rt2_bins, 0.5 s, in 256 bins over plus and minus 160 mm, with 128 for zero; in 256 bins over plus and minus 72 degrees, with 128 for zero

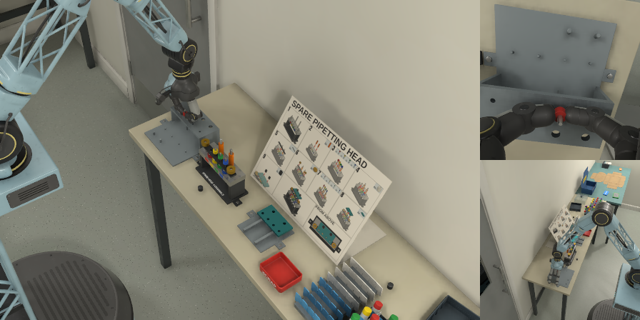R 658 44 72, 0 0 -100, -10 100 0, 9, tips 0 -17 156, 30 113 167, 0 15 159, -30 117 163. Base. Camera -86 -1351 1509, 39 57 -72, 82 -57 0

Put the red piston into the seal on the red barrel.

0 128 128 166 128 128 128 255 128 129 128 128 121 132 128 128 128 128 119 134 128 128 128
